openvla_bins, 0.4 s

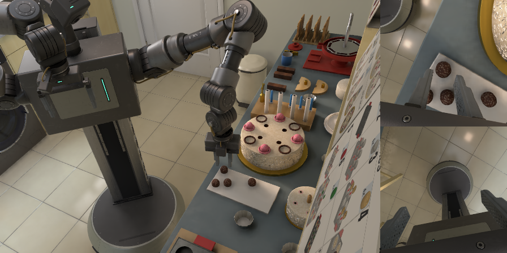R -339 -54 955, 10 74 66, -97 22 -10, 110. L 117 125 1142, 11 74 66, 97 7 -23, 33. Base. Camera 1758, -10 -74 -66

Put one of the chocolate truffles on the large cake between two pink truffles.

128 128 128 128 128 128 255 128 131 132 128 128 128 77 128 128 128
